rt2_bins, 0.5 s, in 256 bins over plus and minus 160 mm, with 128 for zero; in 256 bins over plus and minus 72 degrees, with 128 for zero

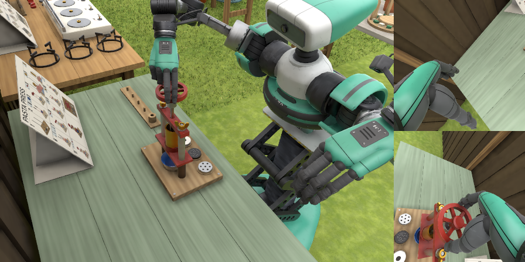R 509 -93 1098, 0 0 -100, 48 88 0, 83, tips 16 0 125, 23 98 126, 6 98 125, -10 43 56, -22 42 51. L 459 398 1185, 0 0 -100, -95 30 0, 96, tips 15 12 123, 21 -106 124, 4 -106 125, -13 -107 122, -28 -104 102. Base. Camera 836 561 1592, -40 -63 -67, -86 51 3

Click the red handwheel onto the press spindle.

0 128 128 122 128 128 128 75 128 130 126 128 127 128 128 127 128 128 128 127 128 128 128 128 128 128 128 128 128 0 128 128 128 128 128 128 128 128 128 128 128 128 128 128 128 128 128 128
